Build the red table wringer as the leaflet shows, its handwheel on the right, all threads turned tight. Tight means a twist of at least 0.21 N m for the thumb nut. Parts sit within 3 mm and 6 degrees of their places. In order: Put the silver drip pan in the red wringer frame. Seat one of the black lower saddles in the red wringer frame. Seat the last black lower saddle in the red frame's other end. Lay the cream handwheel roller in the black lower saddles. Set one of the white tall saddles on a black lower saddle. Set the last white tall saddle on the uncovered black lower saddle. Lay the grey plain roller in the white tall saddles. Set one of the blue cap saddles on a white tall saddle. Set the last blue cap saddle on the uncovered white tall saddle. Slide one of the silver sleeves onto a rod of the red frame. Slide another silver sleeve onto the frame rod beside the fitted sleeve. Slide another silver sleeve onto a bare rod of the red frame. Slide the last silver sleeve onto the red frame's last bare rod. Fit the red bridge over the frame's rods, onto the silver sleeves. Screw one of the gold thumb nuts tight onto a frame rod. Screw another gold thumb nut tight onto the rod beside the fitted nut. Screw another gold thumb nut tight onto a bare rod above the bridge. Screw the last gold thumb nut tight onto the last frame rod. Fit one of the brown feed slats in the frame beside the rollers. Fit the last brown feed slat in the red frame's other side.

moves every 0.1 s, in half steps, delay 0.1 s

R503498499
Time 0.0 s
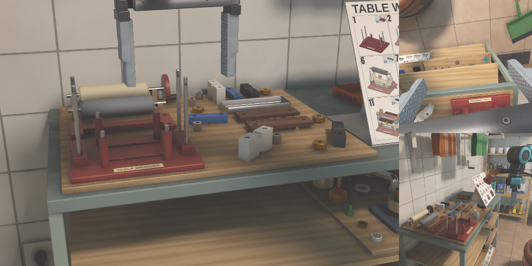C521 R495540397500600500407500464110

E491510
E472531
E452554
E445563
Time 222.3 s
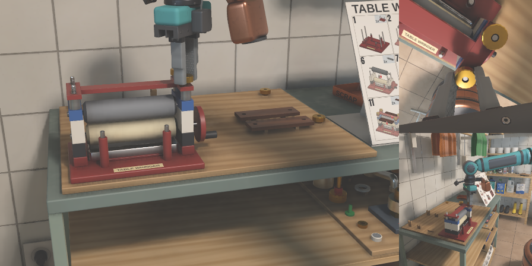C521 R493559468501600500541500591036

R502496499501360502500
R502496500500354500500
R502496498500352500500
R502498499500352500500
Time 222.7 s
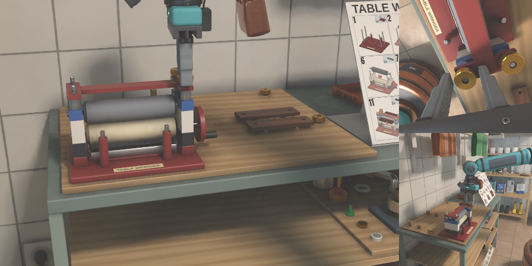C521 R493559468500600500466500594036

R501498498500352500500
R501498498502352501500
R502496499501352502500
R504496498501352502500
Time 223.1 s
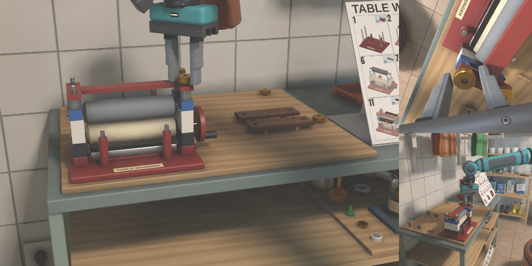C521 R493559468500600500407500538036

R504496499500354500500
R504498500500354500500
R502498498500352500500
R503496499499352502500
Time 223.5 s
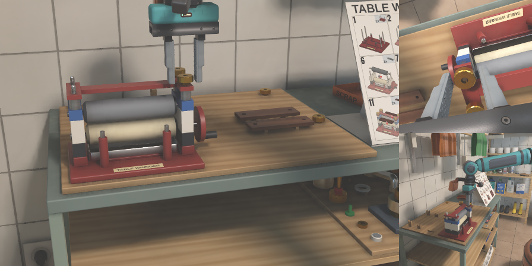C521 R493559468500600500409500458036

R503496499499352502500
R503496500499352501500
R502498499500352500500
R502498499500352500500
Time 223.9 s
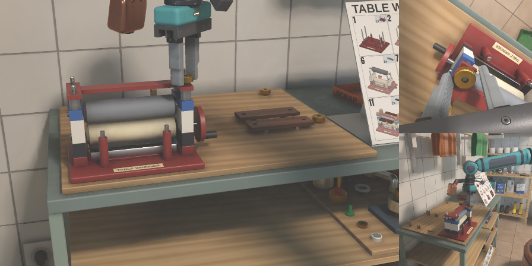C521 R493559468500600500470500405036

R502498498500354500500
R502496498498354500500
R502496498498352500500
R503496499500352500500
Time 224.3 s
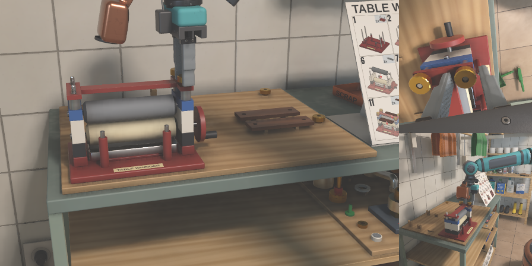C521 R493559468500600500550500413036

R503498500500352500500
R503498500500352500500
R502498499500352500500
R502496499500352500500
